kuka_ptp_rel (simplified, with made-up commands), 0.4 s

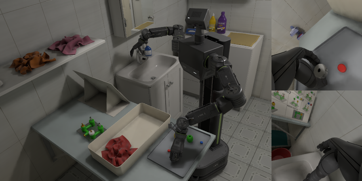R joints 91 131 -82 127 -100 63 -155, 273 -536 206, 0 0 -100, 90 -43 0, 81, tips 13 -10 103, 18 89 104, 3 90 105, -11 90 102, -24 88 86. L joints 88 65 -113 93 47 -53 83, 557 418 21, -1 0 -100, -84 -54 1, 45, tips 13 -10 105, 20 -68 106, 5 -68 106, -8 -34 55, -18 -33 50. Torso joints 743. Base. Camera 1031 1106 1038, -33 -77 -55, -88 46 -11

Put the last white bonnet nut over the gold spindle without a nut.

L: PTP_REL {A1 -0.16, A2 -0.15, A3 0.02, A4 -0.21, A5 -0.05, A6 0.12, A7 0.06}
L: GRIP(38.2)
L: SET_thumb({thumb_x -0.1, thumb_y -5.1, thumb_z 0.0})
L: SET_index({index_x 0.0, index_y 5.2, index_z 0.0})
L: SET_middle({middle_x 1.0, middle_y 6.1, middle_z 0.0})
